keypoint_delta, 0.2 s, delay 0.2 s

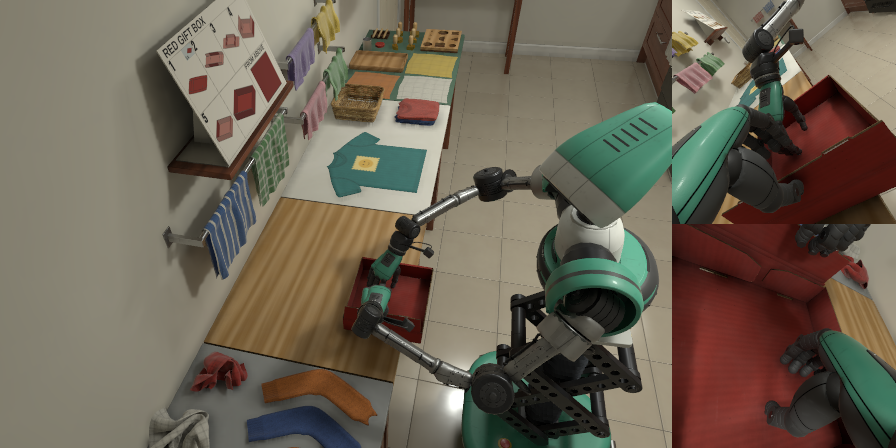R 94 1286 1058, -1 100 0, -72 -1 -69, 47, tips 16 22 123, 21 87 125, 5 82 125, -12 85 122, -27 87 109. L 71 1188 907, 8 94 32, -24 33 -91, 43, tips 15 -19 124, 21 -77 125, 4 -78 125, -12 -75 122, -27 -77 109. Base. Camera 1303, -4 68 73, 100 6 0

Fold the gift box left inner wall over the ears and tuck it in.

R502519503513497512497502496t499488501i500496500m500501501r500500500 L488512460505498517506485521t500502500i500501501m500502500r500499500l500498500
